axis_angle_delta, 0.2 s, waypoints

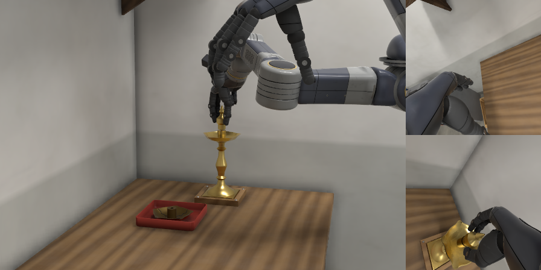R 459 -555 231, 0 1 -100, 36 -93 -1, 32, tips 14 24 124, 24 70 125, 6 71 126, -10 41 59, -21 40 53. L 501 330 445, 0 0 -100, -100 0 0, 96, tips 15 12 123, 21 -106 124, 4 -106 125, -13 -107 122, -28 -104 102. Base. Camera 637 1105 528, -7 -98 -20, -100 7 1

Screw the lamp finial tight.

right position: -0.1 -0.1 0.0; rotation: -0.02 0.01 1.00 22.5; gripper: 3.2; thumb: 0.0 -0.1 0.0; index: 0.0 -0.1 0.0; middle: 0.0 -0.1 0.0; ring: 0.0 -0.1 0.1; little: 0.0 0.0 0.0
left position: 0.0 -0.1 0.0; rotation: 1.00 0.06 -0.07 0.1
base: 0.0 0.0 0.0
